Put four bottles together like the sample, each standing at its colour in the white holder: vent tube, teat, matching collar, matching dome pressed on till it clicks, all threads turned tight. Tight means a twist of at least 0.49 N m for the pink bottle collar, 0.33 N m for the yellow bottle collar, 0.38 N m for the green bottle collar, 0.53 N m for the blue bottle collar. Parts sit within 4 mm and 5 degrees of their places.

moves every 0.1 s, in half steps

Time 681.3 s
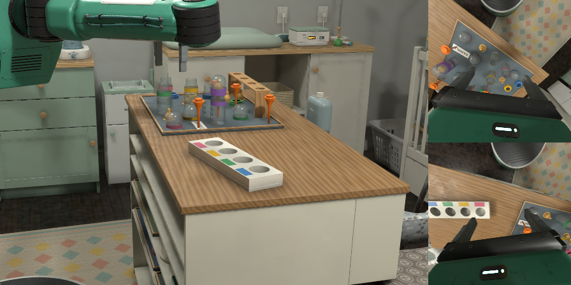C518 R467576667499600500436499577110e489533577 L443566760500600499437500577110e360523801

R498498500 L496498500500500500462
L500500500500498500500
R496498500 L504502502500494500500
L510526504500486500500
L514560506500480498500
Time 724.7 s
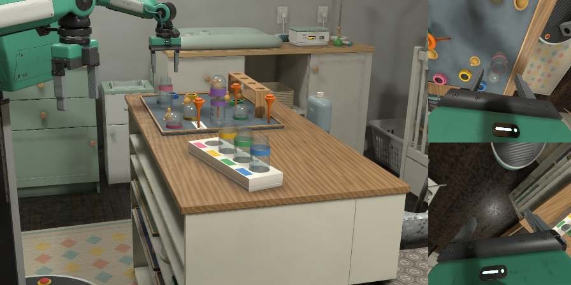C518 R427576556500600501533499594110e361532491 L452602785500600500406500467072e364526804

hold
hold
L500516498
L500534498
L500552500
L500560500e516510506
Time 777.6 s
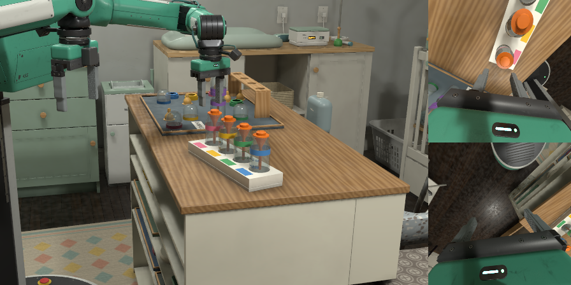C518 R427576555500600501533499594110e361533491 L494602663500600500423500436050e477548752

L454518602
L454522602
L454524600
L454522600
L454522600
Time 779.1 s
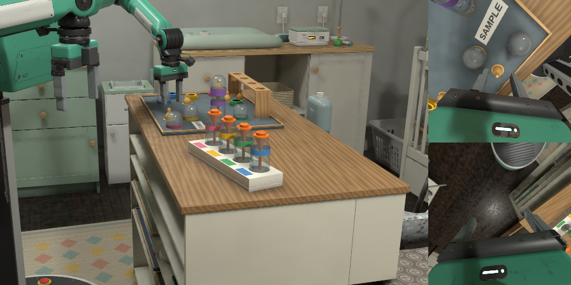C518 R427576556500600501533499594110e361533491 L460619739500600499423500436050e408527805

L484506532502502500500
L492502514
hold
hold
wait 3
L500498498
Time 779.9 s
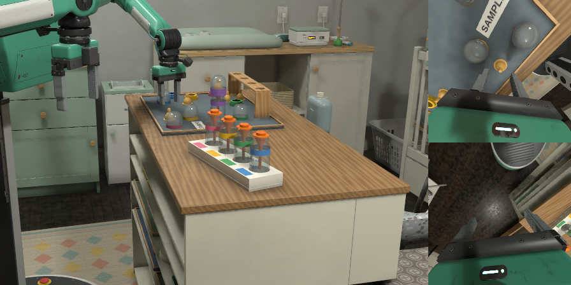C518 R427576556500600501533499594110e361533491 L459620741500600500423500437050e404525806

hold
L498498498
hold
hold
L494518500
L490538502
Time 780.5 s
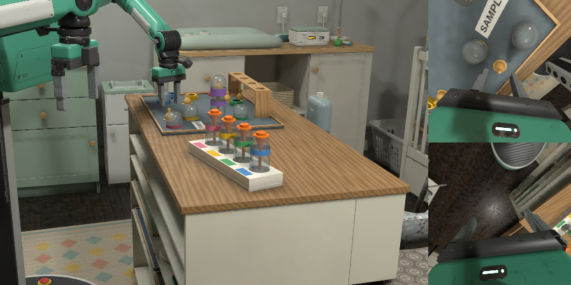C518 R427576556500600501533499594110e361533491 L459623741500600500422500437050e405525805

L492552502
L496554500
L498544498
L498530500
L498514500
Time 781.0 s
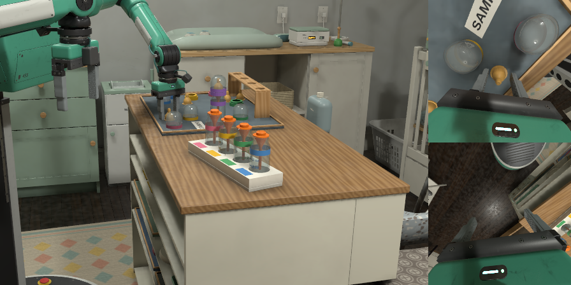C518 R427576556500600501533499594110e361533491 L458634741500600500423500437050e412528804

hold
hold
hold
L498498500500500500474
hold
hold
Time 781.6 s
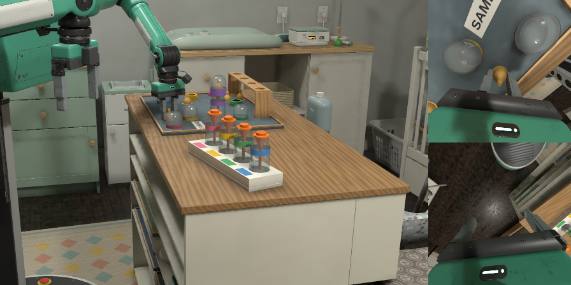C518 R427576556500600501533499594110e361533491 L458634741500600500423500437029e412528804

hold
hold
hold
L500496500
L500494500
L498484498
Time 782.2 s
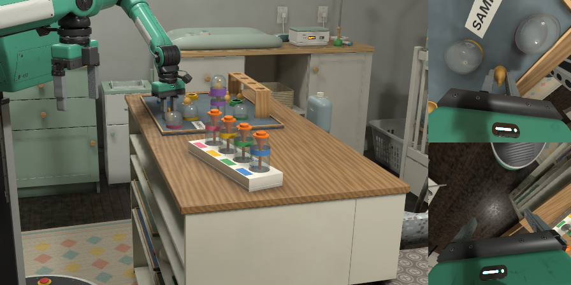C518 R427576556500600501533499594110e361533491 L458634741500600500423500437025e412528804

L498470496
L506452482
L518436460
L530434436
L538446418
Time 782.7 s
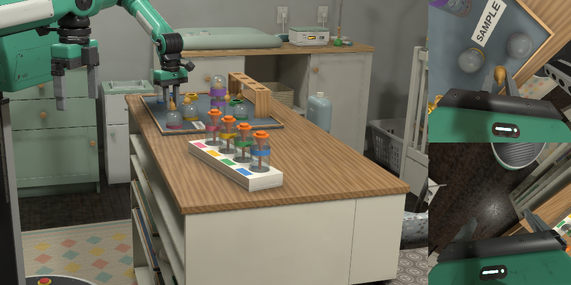C518 R427576556500600501533499594110e361533491 L462621734500600500422500437025e413529804

L542458408
L546466404498498500500
L544470402
L544472402e606538442
L544472402e604530436
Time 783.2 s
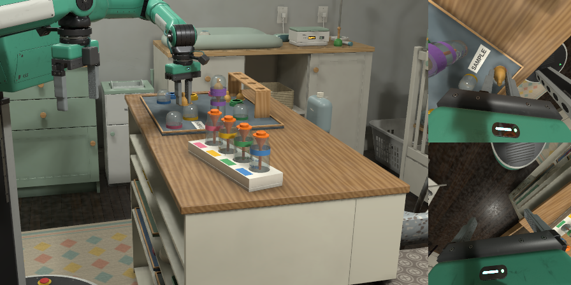C518 R427576556500600501533499594110e361533491 L474613709500600500423499436025e438541794

L546470404
L544472404
L544472404
L544472404
L544470404
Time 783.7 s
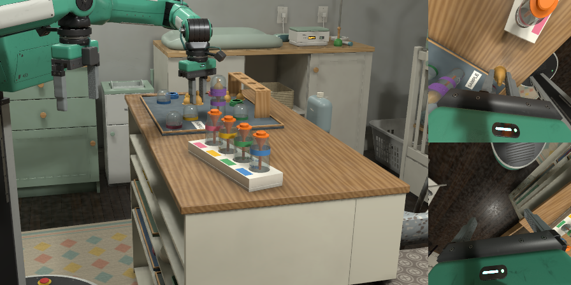C518 R427576556500600501533499594110e361533491 L486605684500600500423500436025e462546774

L544472404e570504410
L544476404e564498408
L544480402
L546484402
L546490402
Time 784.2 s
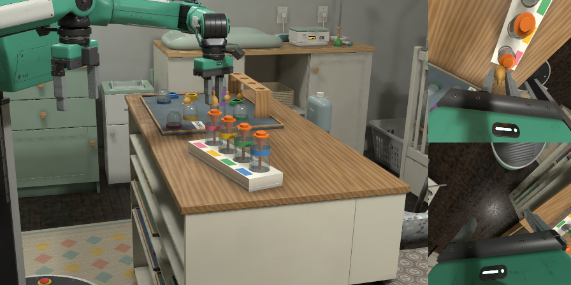C518 R427576556500600501533499594110e361533491 L499600658500600501423500437025e478547749

L546494402498500500500
L544498404
L546500404
L546500404
L546498404
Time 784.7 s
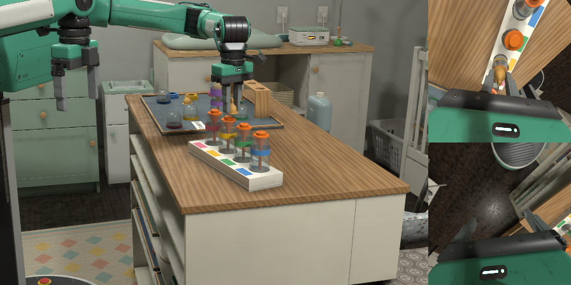C518 R427576555500600501533499594110e361533491 L511600632499600500423499437025e486548722

L546498404
L546500404
L544500406
L542500410
L536500426
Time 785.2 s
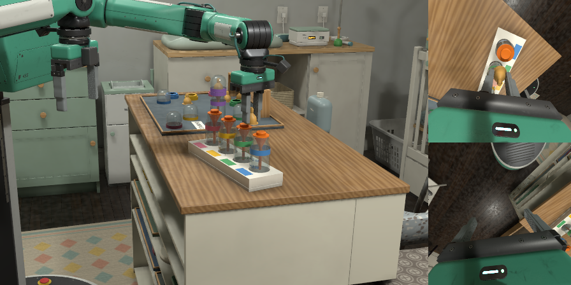C518 R427576555500600501533499594110e361533491 L524599607500600500423500437025e487546693

L526500450
L516500474
hold
hold
L500498504
